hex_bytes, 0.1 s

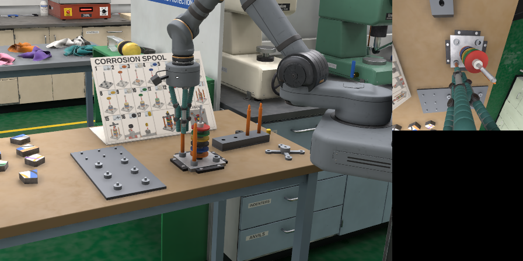R -25 497 1475, 2 100 -1, 95 -2 -30, 10. Camera 1401, 1 32 95, 100 -3 0

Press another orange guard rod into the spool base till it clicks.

800801800800800800F32
